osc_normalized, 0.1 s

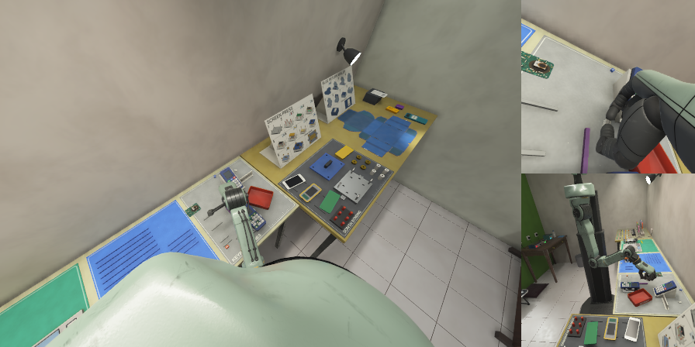R 307 440 48, 1 3 -100, 46 89 3, 3, tips 23 40 128, 24 70 131, 8 54 76, -13 51 67. Base. Head 40 52. Camera 88 49 805, 47 40 -78, 64 -76 0

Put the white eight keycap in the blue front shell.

[0.008, -0.059, 0.012, 0.004, 0.002, -0.112, 1.00, 0.000, 0.000, 0.000, 0.000, 0.000, 0.000, 0.000, 0.000, 0.000, 0.000, 0.000, 0.000, 0.000, 0.000, 0.000, 0.000, 0.000]
